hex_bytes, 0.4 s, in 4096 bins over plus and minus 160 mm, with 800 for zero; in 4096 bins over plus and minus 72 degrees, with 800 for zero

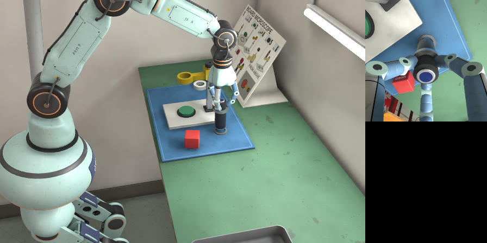R 108 727 1123, 0 100 0, 62 0 -78, 29, tips 0 -23 146, 19 11 146, -20 12 146. Base. Camera 852, -2 58 82, 100 3 0

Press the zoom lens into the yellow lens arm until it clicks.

74D6DE423800800800E648008697A87917B97748697BB773800800800
